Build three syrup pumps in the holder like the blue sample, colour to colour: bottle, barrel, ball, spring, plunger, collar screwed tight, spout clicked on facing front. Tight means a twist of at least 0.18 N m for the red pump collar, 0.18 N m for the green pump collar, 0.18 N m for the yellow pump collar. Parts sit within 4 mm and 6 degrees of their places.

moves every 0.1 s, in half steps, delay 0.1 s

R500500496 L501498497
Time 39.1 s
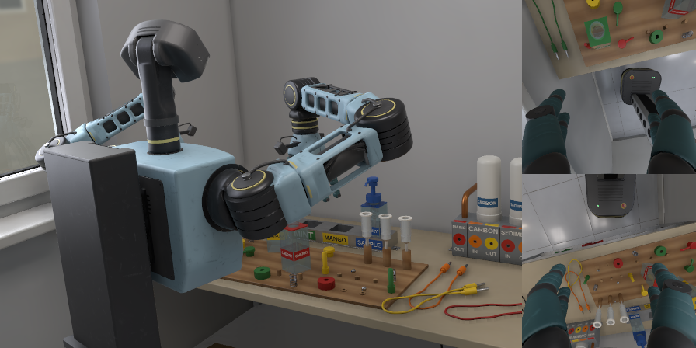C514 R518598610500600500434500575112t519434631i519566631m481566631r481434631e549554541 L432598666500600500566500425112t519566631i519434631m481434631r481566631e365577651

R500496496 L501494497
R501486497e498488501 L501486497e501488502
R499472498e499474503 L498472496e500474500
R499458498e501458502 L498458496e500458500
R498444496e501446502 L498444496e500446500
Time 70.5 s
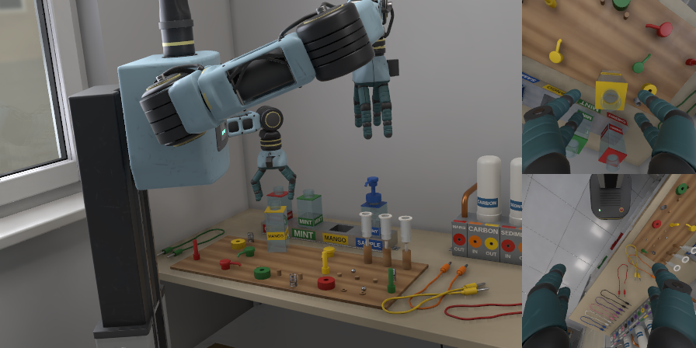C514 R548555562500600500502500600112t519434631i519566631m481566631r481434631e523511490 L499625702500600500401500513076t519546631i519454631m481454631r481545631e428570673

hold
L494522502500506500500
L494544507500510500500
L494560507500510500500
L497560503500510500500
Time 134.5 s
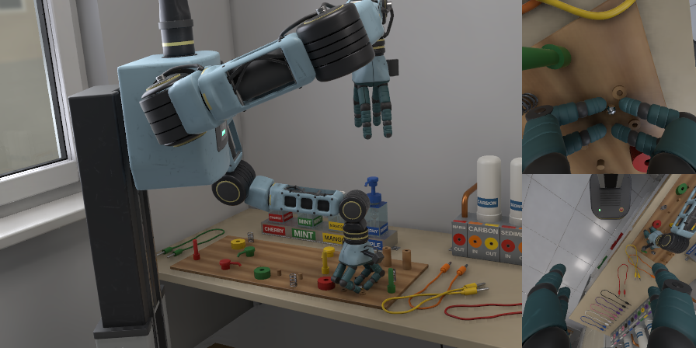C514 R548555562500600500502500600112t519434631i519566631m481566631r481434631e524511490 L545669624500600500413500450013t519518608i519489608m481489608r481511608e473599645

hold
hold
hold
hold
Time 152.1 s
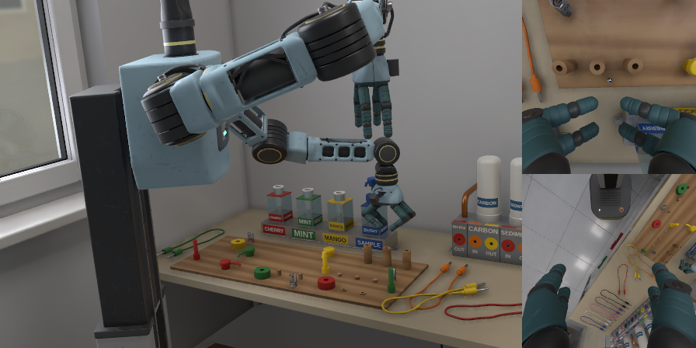C514 R548555562500600500502500600112t519434631i519566631m481566631r481434631e523511490 L573648669500600500419500559023t519520609i519480609m481480609r481520609e497579666

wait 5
L497520499
L497546499
L497574499
L497590497500500500500
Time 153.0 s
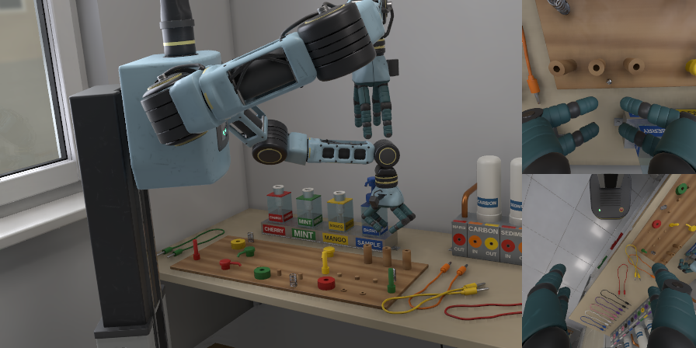C514 R548555562500600500502500600112t519434631i519566631m481566631r481434631e523511490 L573650670500600500419500559023t519520609i519480609m481480609r481520609e498580665

L497586497
L497572497
L497554497
L497538497
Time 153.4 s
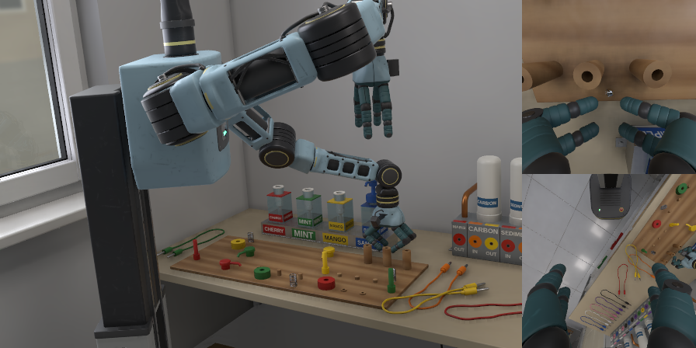C514 R548555562500600500502500600112t519434631i519566631m481566631r481434631e523511490 L573664670500600499419500558023t519520609i519480609m481480609r481520609e502581659

hold
hold
L497502499
Lt500495500i500505500m500505500r500495500
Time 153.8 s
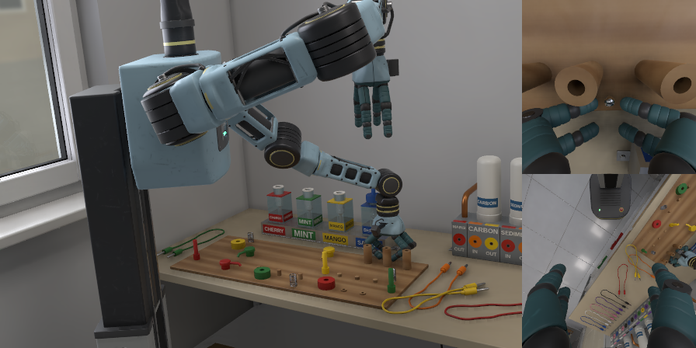C514 R548555562500600500502500600112t519434631i519566631m481566631r481434631e523511490 L573669669500600500419500559023t519520609i519480609m481480609r481520609e505580655

hold
hold
Lt500496500i500504500m500505500r500495500
Lt500496501i500504501m500505500r500495500
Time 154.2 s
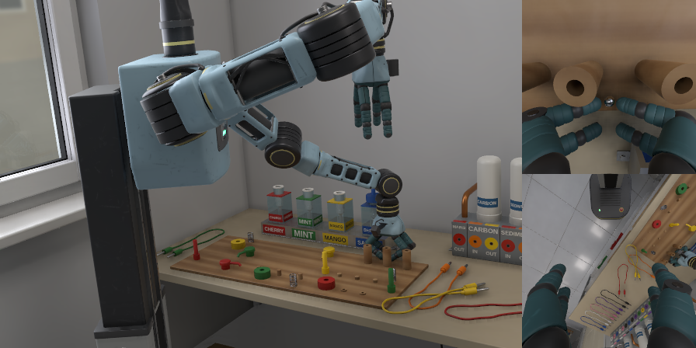C514 R548555562500600500502500600112t519434631i519566631m481566631r481434631e524511490 L573669670500600500419500559014t519515608i519484608m481484609r481516609e506580655

Lt500496501i500504501m500505500r500495500
Lt500500501i500500501m500501500r500499500
Lt500500499i500501499m500501499r500499499
hold
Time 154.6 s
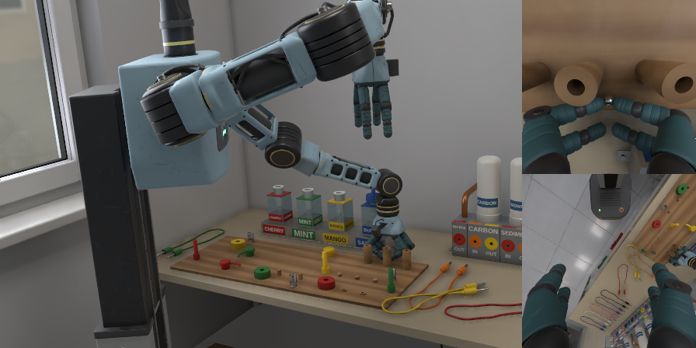C514 R548555562500600500502500600112t519434631i519566631m481566631r481434631e524511490 L573669670500600500419500559008t519512609i519487609m481489609r481511609e506580655

Lt500498500i500503499m500502499r500498499
Lt500498500
hold
hold
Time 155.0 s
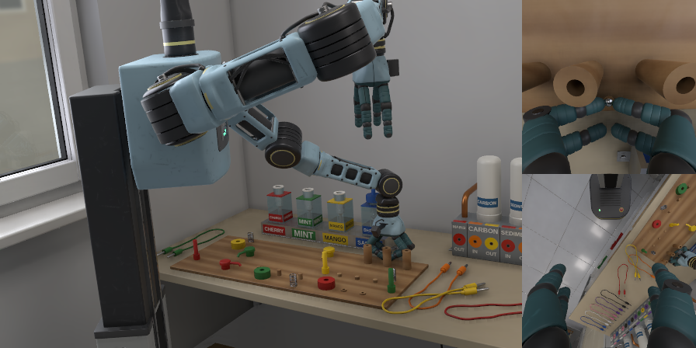C514 R548555562500600500502500600112t519434631i519566631m481566631r481434631e524511490 L573669670500600500419500559007t519511608i519488608m481490608r481510608e506580655

hold
L495466498500494500500
L493432499500488500500
L487396501500476500500
L477376503500464500500
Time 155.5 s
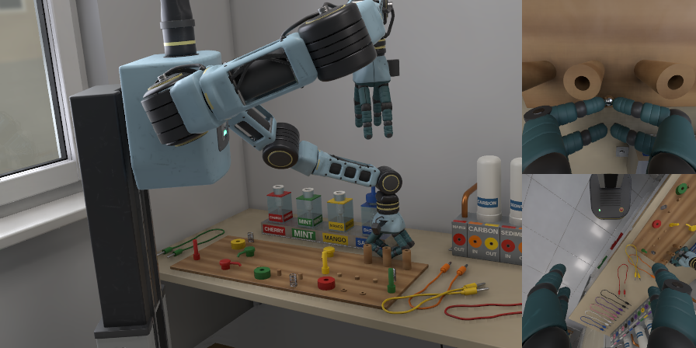C514 R548556562500600500502500600112t519434631i519566631m481566631r481434631e524511490 L573666669500600500418500557007t519511609i519488609m481491608r481509608e503581658

L463368509500456500500
L449368513501452502500
L434376519499450503500
L421384524499450503500
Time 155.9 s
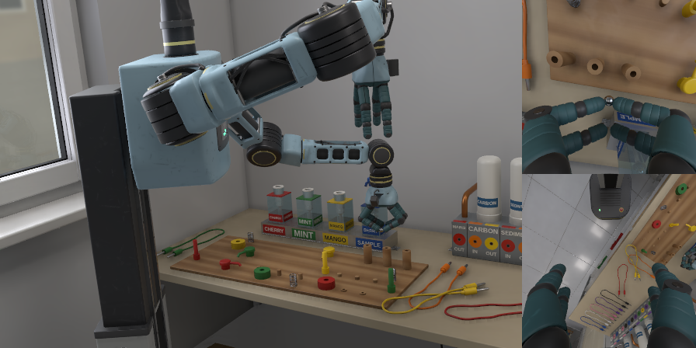C514 R548555562500600500502500600112t519434631i519566631m481566631r481434631e523511490 L569646671501600500407501538007t519511609i519488609m481491608r481509608e492581668

L411392531499450503500
L402402536501450502500
L396412541501450502500
L390420548501450502500
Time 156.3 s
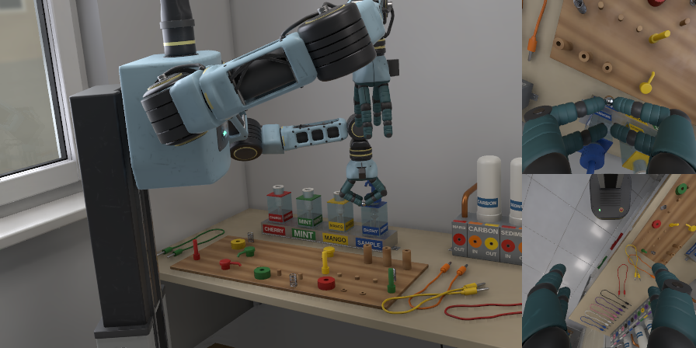C514 R548555562500600500502500600112t519434631i519566631m481566631r481434631e523511490 L556629675501600500401501511007t519511609i519488609m481491608r481509608e479578677

L387430556499450503500e400466535
L387438562499450503500e399462529
L388448568499450503500e401460522
L388456575501450502500e405470507
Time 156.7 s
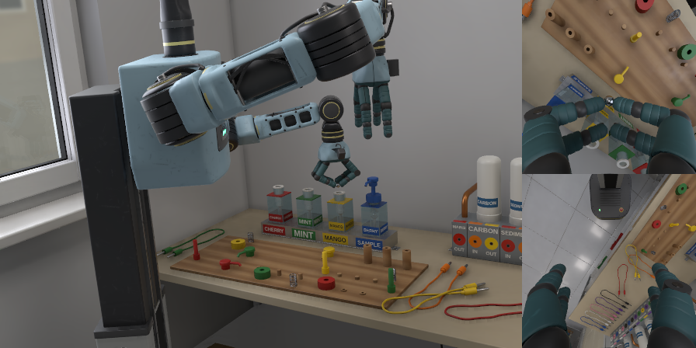C514 R548555562500600500502500600112t519434631i519566631m481566631r481434631e524511490 L539618684501600499401501483007t519511609i519488609m481491608r481509608e462573683

L390464580502450504500e409472501
L393470588502450504500e420482490
L398478594502450504500e435492484
L403486601501450502500e448500480
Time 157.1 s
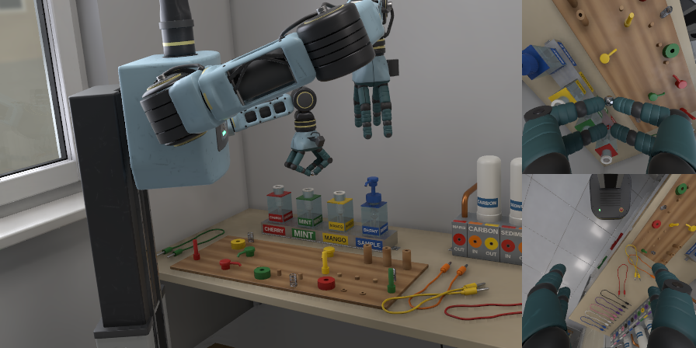C514 R548555562500600500502500600112t519434631i519566631m481566631r481434631e523511490 L522612697501600499410500457007t519511609i519488609m481491608r481509608e447569683

L409496609501450502500
L415504613503450501500
L424514618503450503500
L432522619503450503500
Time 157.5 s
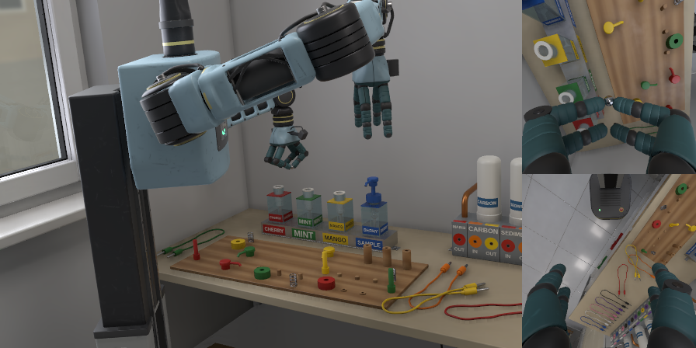C514 R548555562500600500502500600112t519434631i519566631m481566631r481434631e524511490 L508610714501600499424500434007t519511609i519488609m481491608r481509608e440570680

L444532621501450502500
L455542621503450501500
L468556617503450501500
L482566607503452501500
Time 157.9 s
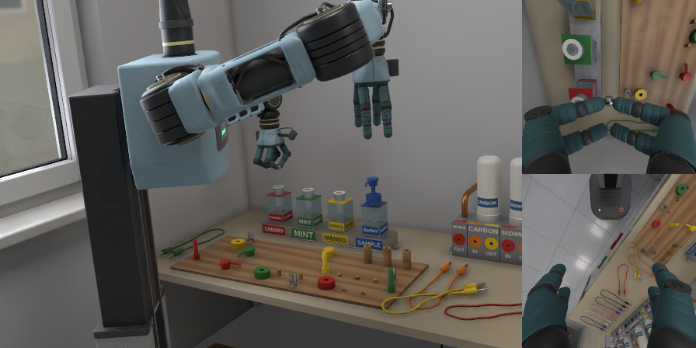C514 R548555562500600500502500600112t519434631i519566631m481566631r481434631e524511490 L498615733500600498445499416007t519511609i519488609m481491608r481509608e442569682

L493568583503460501500
L500560556504470500500
L502540530504482500500
hold
